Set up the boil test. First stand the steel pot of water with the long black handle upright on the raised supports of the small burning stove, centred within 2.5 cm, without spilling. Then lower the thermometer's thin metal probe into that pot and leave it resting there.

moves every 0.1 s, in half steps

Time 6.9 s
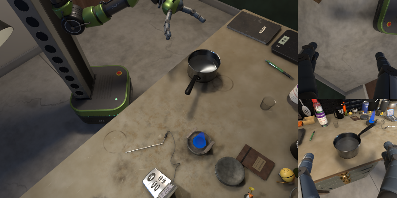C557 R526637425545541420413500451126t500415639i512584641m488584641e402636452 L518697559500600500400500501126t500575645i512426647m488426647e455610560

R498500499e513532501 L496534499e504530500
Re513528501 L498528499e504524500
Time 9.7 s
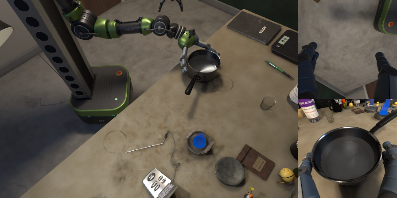C557 R541662400545541420413500451126t500418641i512581643m488581643e415640447 L518703559500600500400500501126t500575645i512426647m488426647e455616560

Rt500510506i500488505m500488505
Rt500510503i500489502m500489502
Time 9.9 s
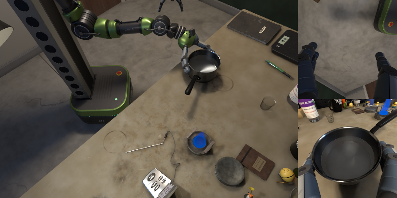C557 R541662400545541420413500451126t500423644i512572646m488572646e415640447 L518703559500600500400500501126t500575645i512426647m488426647e455616560

R498498499t500497499i500488501m500488501
Rt500495498m500487500
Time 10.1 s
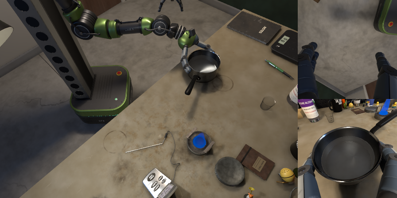C557 R541662400545541420413500451126t500422644i512568646m488567646e415640447 L518703559500600500400500501126t500575645i512426647m488426647e455616560

Rt500508503i500497502m500498501
Rt500524507i500493503m500495503
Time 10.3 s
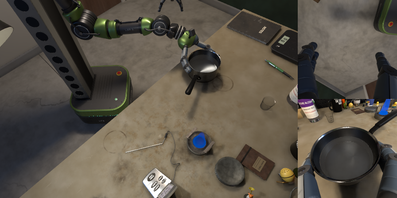C557 R541662400545541420413500451126t500423644i512568646m488566646e415640447 L518703559500600500400500501126t500575645i512426647m488426647e455616560

Rt500534508i500486504m500488504
Rt500529506i500479504m500480504
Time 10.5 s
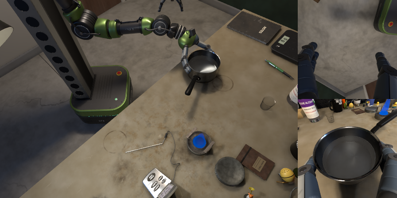C557 R542662400545541420413500451122t500430646i512570646m488569646e415640447 L519703559500600500400500501126t500575645i512426647m488426647e455616560

R496490499t500525505i500476504m500477504
R496476499
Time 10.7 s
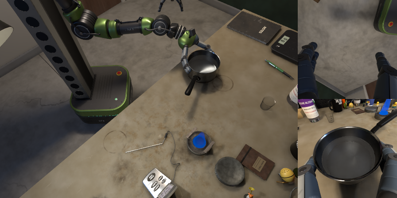C557 R542662400545541420413500451122t500430646i512570646m488569647e415640447 L518703559500600500400500501126t500575645i512426647m488426647e455616560

R495452496
R497424492499496497500
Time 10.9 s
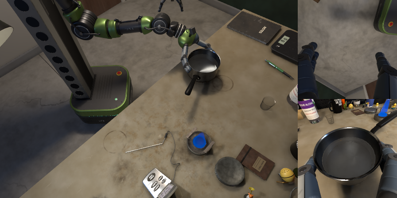C557 R541658399545541421413500451122t500430646i512570646m488569647e415640446 L519703559500600500400500501126t500575645i512426647m488426647e455616560

R492402477499492497500
R487396456498486499500
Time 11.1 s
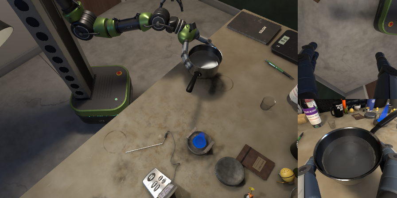C557 R541653398546541421414500450122t500430646i512570646m488569647e415640446 L519703559500600500400500501126t500575645i512426647m488426647e455617560

R480408426498480499500
R476432396500474500500
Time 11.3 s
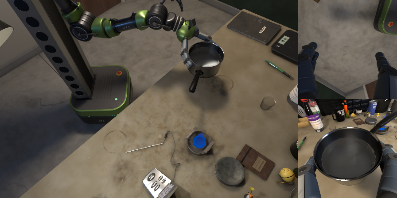C557 R540643391551541425417500444122t500430646i512570646m488569647e414640444 L518703559500600500400500501126t500575645i512426647m488426647e455617560

R472456373498470499500
R470474362498468499500t500526505i500477504m500478504
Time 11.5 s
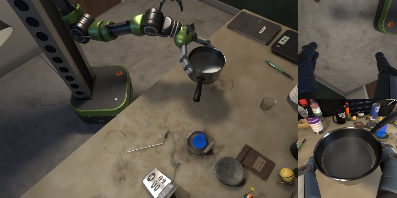C557 R538641380557542429422500437122t500430646i512570646m488569647e414640440 L518703559500600500400500501126t500575645i512426647m488426647e455617560

R469486359499466497500
R468492361499466497500
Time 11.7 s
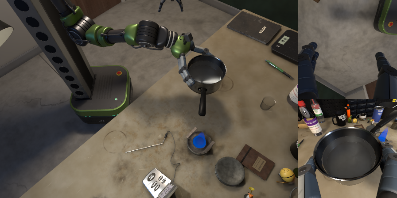C557 R536640371562542434427500431122t500430646i512570646m488569647e414639436 L519703559500600500400500501126t500575645i512426647m488426647e455616560

R468492361499468497500
R468490361496468499500
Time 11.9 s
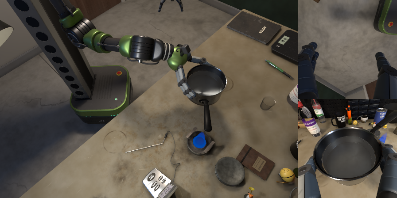C557 R534640359569541440434500425122t500430646i512570646m488569647e415637429 L519703559500600500400500501126t500575645i512426647m488426647e455616560

R469492359498468499500
R469492359498468499500
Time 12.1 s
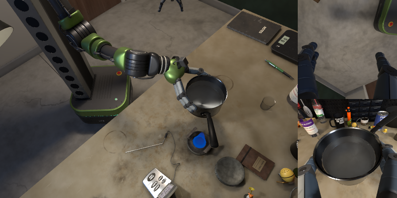C557 R531640345575541449444500417122t500430646i512570646m488569647e418634421 L519703559500600500400500501126t500575645i512426647m488426647e455616560

R470494362498468499500
R469494365498468499500
